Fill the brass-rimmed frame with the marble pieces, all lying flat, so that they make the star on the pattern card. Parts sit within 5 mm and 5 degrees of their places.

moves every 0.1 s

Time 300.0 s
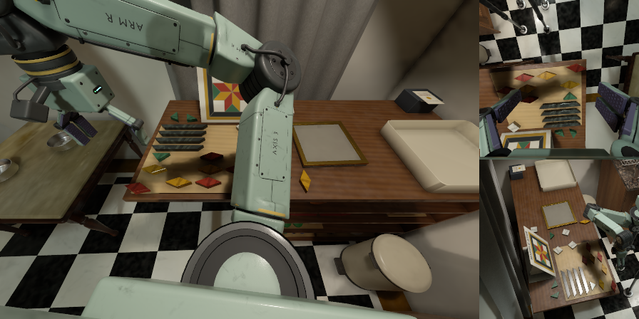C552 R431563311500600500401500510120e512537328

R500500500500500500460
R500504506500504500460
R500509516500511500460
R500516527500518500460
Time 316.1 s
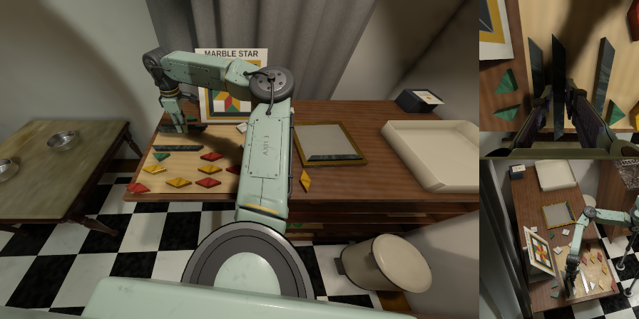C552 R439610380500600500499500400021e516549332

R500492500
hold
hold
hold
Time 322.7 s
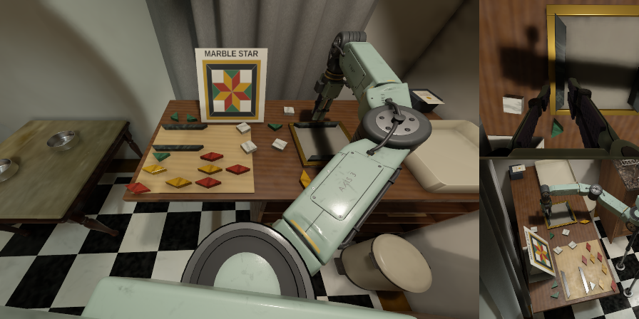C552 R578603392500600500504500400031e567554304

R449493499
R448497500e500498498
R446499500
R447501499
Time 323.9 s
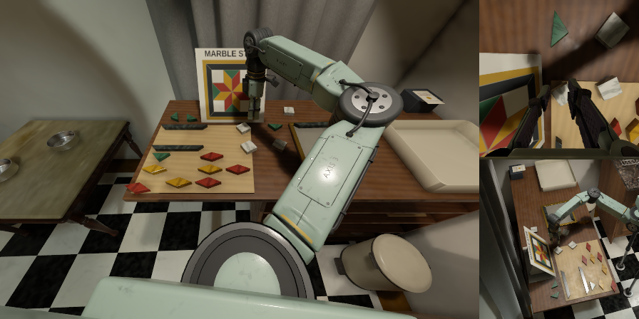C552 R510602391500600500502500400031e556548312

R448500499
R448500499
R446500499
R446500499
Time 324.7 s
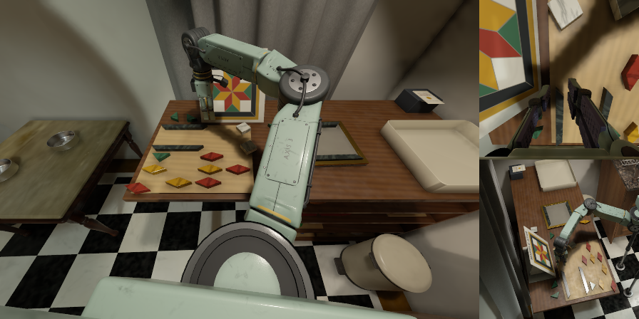C552 R464602391500600500500500400031e531547327

R448500499e462505514
R449501499501501500500
R456504499
R465509500
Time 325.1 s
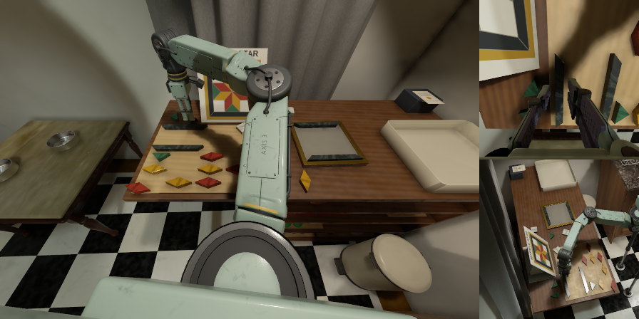C552 R444603390500600500499500400031e514548332

R476512500
R489513500
R498510500
R500506500
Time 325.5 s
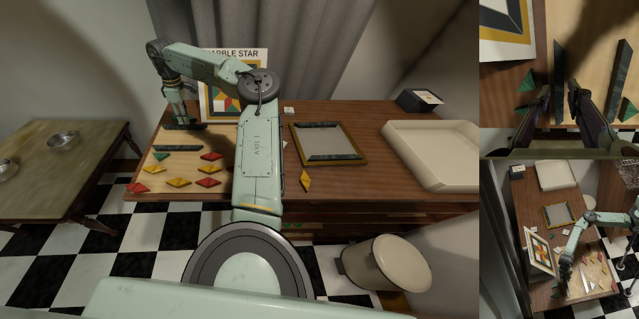C552 R439608390500600500499500400031e509551334

R500503500
hold
hold
hold
R500508500
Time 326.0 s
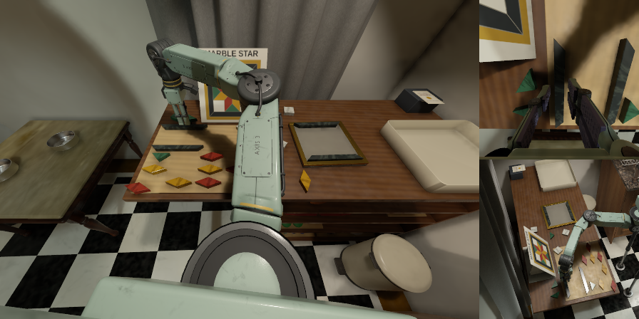C552 R439608390500600500499500400031e510551334

R500515500
R500517500
R500515500
R500510500
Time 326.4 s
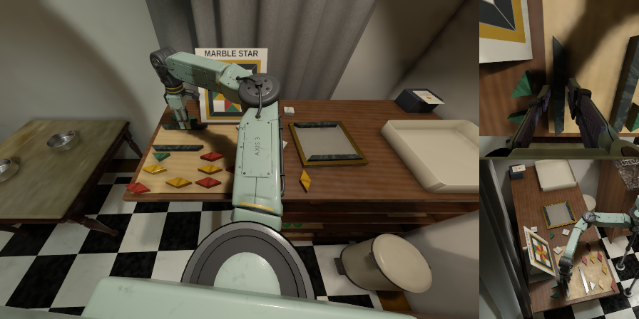C552 R439615390500600500499500400031e510554334

R500505500
hold
hold
R500500500500500500469
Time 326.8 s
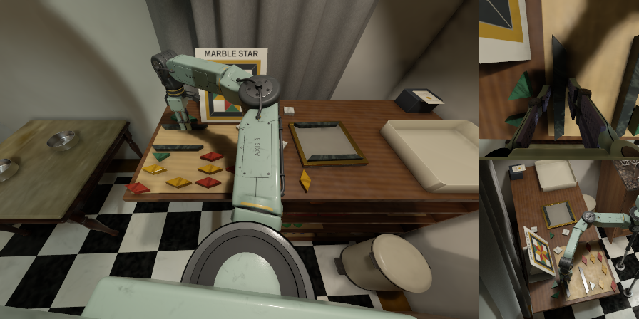C552 R439616390500600500499500400031e510555335

hold
hold
hold
hold
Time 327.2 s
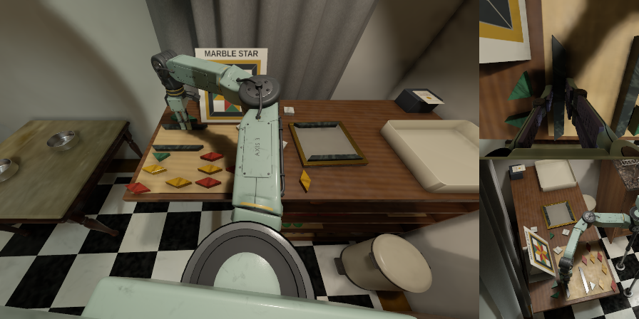C552 R439616390500600500499500400021e510555335

hold
R500499500
R500494500
R500488500
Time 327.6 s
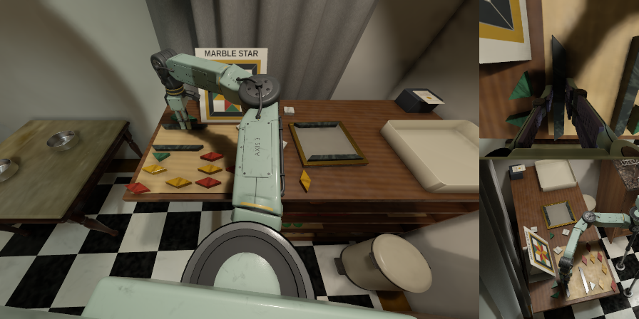C552 R439615390500600500499500400021e510554334

R499484500
R500484500
R500488500
R500492500
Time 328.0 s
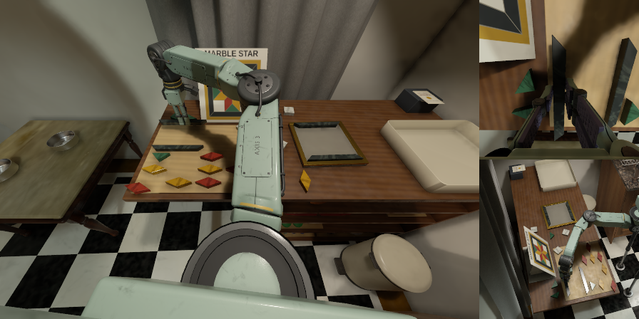C552 R439609390500600500499500400021e510552334

hold
hold
hold
R507490499500496500500
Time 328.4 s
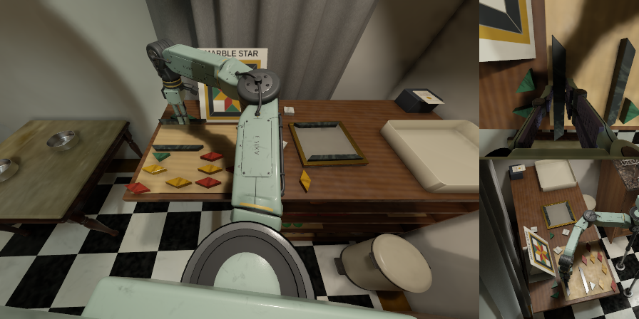C552 R439608390500600500500500400021e510551334

R517481497500491500500
R531481495500486501500
R543488493499483500500
R550494493499482500500
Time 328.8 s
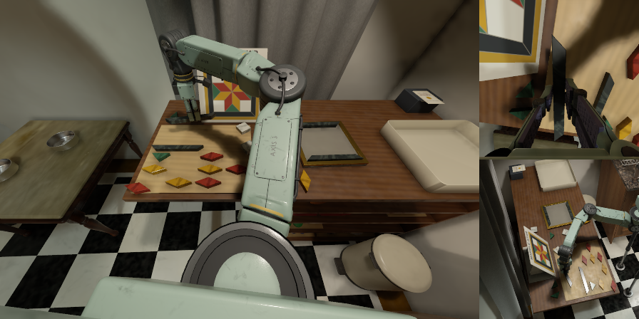C552 R454602388500600500522500402021e521548331

R553497492499481500500
R553499492499481500500
R553500492500481500500
R553500492500481500500e541505480
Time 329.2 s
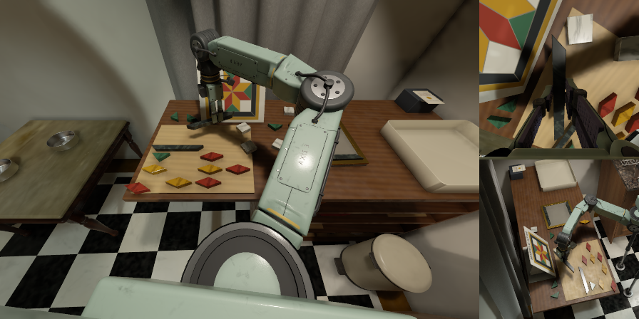C552 R477602384499600501549501413021e540548323

R554500492499481499500e538507479
R552500492499481499500
R552499492499481500500
R553499492500481500500
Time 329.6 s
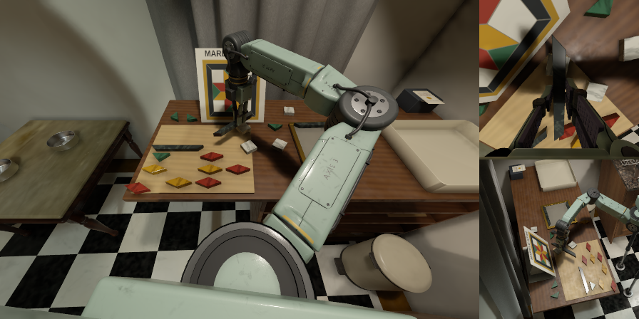C552 R500602381500600500572501430021e556550313

R552500492500482500500
R552499493499481500500
R552499493499481500500
R554500492500481499500
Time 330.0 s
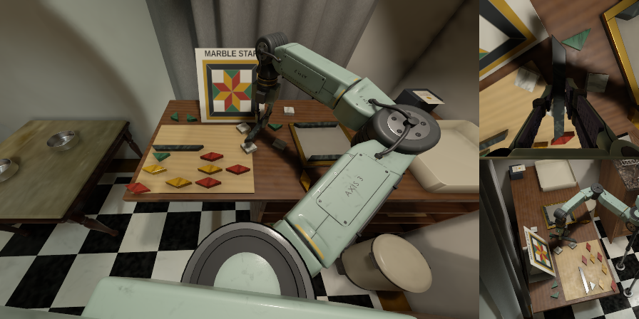C552 R523602378499600500588501453021e568553302

R552500492500481499500
R552499492500481500500
R553499492500481500500
R553500492500481500500
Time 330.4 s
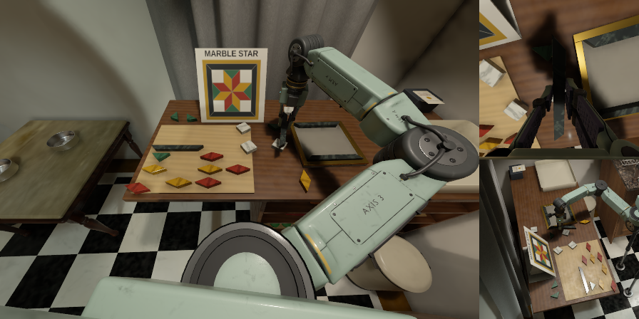C552 R546602374499600500598501480021e576555292

R550502493500482500500
R544506493500484499500
R534510495500487499500
R519513497499492499500
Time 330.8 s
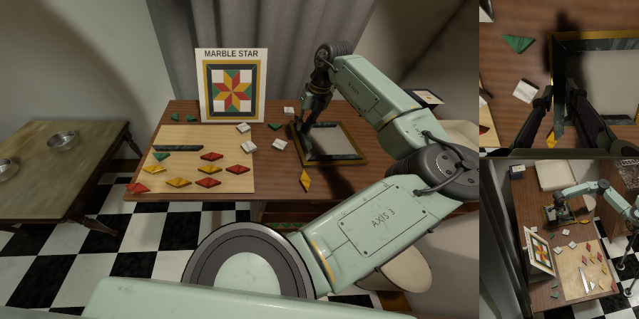C552 R563605372499600500600501502021e580558285

R507513499499496500500e502510500
R500509500
R499504500
hold
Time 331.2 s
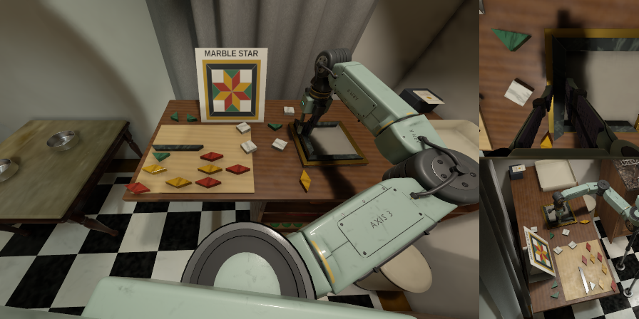C552 R563608372499600500600501504021e581561284

R500500500
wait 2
R500500500504500500500
R500501500507500500500
R500505500506500500500
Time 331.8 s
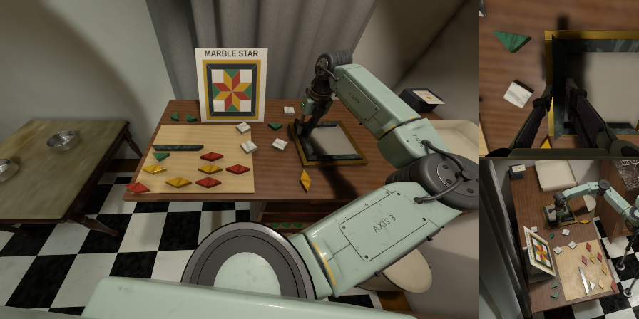C552 R564609372500600505600500504021e582562281

R500508500503500500500
R500507498
R500503497
R500503498497500500500
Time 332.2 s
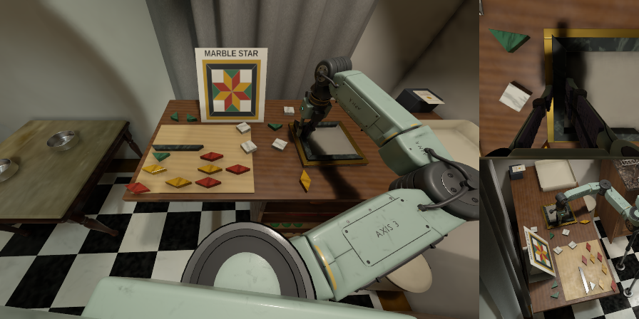C552 R563612371500600508600500504021e584564279

R500506500493500500500
R499506501494500500500
R499504501497500499500
R499502500
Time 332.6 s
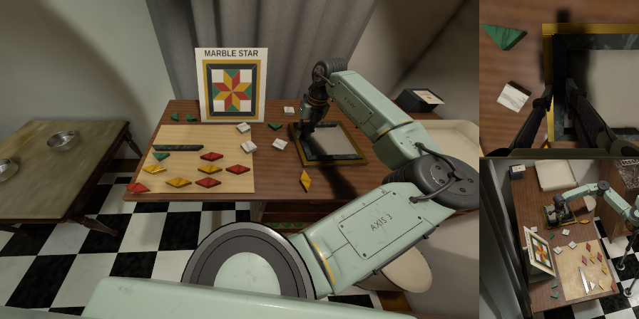C552 R563614371500600500600500504021e582564283

R499501500
hold
hold
R500501500500500501515
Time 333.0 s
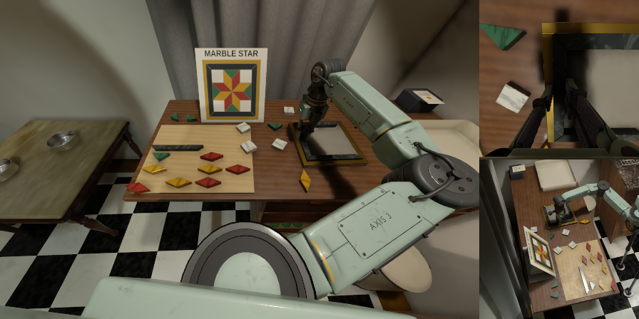C552 R563614371501600500600499504021e582564283

R500501500500500501506
hold
hold
R500498500500499500500
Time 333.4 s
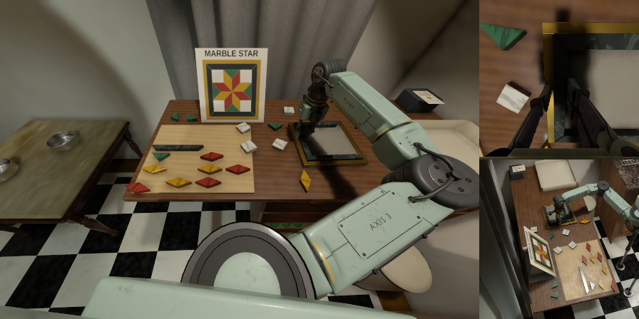C552 R563615371500600500600500504027e582564283

R498488500500497500503
R494477500500495500500
R480473498500491500500
R465475496500486500500
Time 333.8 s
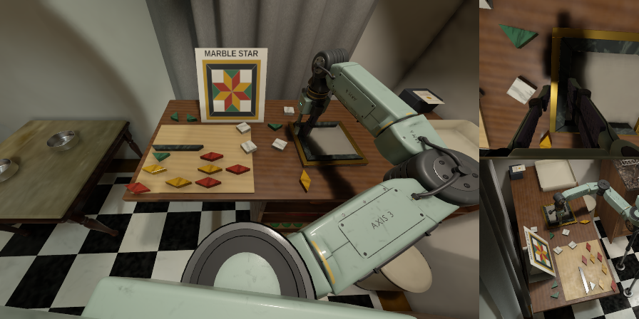C552 R559607371500600501599500512030e581561284

R454483495499484500500
R448489495499483500500e491486512
R446496495500482500500e490483512
R446499494500483500500
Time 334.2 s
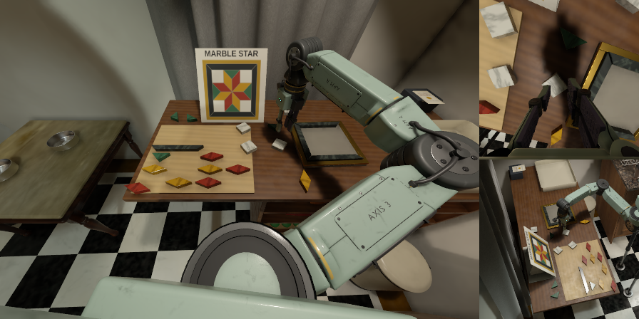C552 R538602369500600500593500536030e577555289

R446500494500483500500
R447500495500483501500
R446500495499483501500
R447500495499484500500
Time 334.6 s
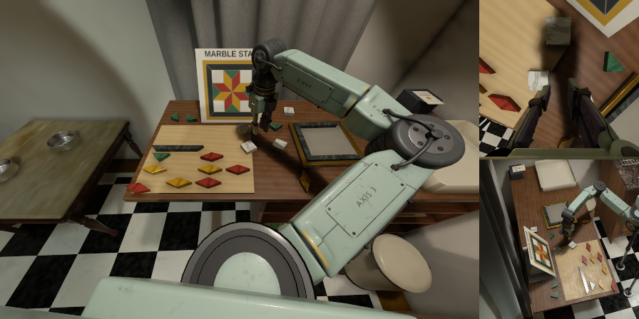C552 R515602366500600500581500559030e572553297

R446500495500483500500
R445500494500483501500
R446500494500483501500
R446500495500483501500
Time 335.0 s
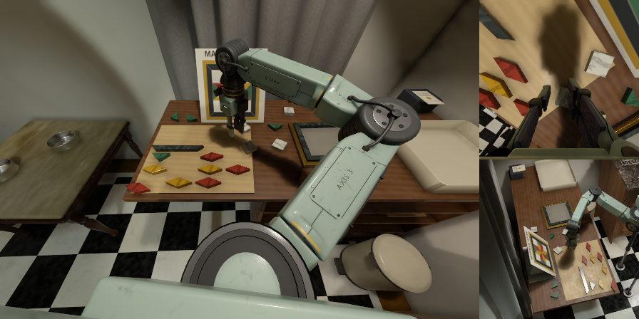C552 R491602364500600500564500577030e562552309

R447501495500483501500
R447501494500483500500
R446500494500483500500
R447499495500483501500
